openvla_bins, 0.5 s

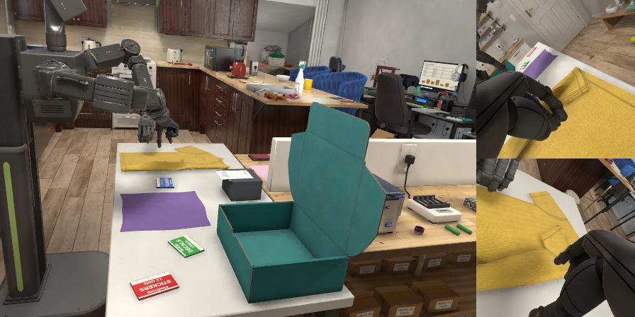R -277 -61 1369, -8 95 31, 39 -26 88, 42, tips 12 1 104, 13 76 107, 5 37 63, -8 34 56, -18 33 50. L -410 -75 1538, -5 100 8, -15 -9 98, 0, tips 12 -48 99, 19 -44 101, 3 -42 100, -11 -52 102, -23 -54 92. Base. Camera 1302, 9 -95 -31

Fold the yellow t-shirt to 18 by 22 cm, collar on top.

78 127 146 131 92 116 118 128 132 128 128 126 128 128 128 127 128 127 128 129 128 128 161 114 178 140 143 134 89 128 132 127 128 124 129 127 122 129 128 124 128 128 124 128 128 128 128
